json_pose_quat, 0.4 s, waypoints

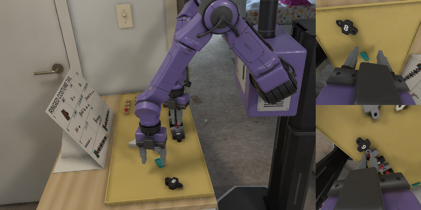R 384 55 861, 0 0 -100, 93 -36 0, 12. L 457 295 857, 0 0 -100, 99 -12 0, 57. Base. Camera 328 1081 1500, 11 -87 -48, -99 -8 -8
{"right": {"position": [0.384, 0.055, 0.861], "rotation": [0.001, 0.825, 0.566, 0.001], "gripper": 0.012}, "left": {"position": [0.457, 0.295, 0.857], "rotation": [0.002, 0.748, 0.664, -0.001], "gripper": 0.057}, "base": [0.000, 0.000, 0.000]}

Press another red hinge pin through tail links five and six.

{"right": {"position": [0.384, 0.056, 0.856], "gripper": 0.000}, "left": {"rotation": [0.002, 0.749, 0.663, 0.000]}}
